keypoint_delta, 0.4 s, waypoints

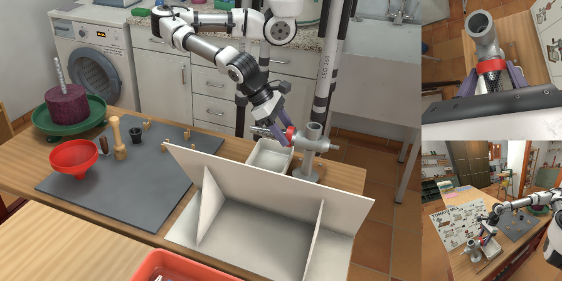R 206 578 836, 57 79 -23, -41 3 -91, 58. Base. Camera 1558, -1 58 81, 100 1 0

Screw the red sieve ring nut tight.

R481514461528446560543507593 B500500500
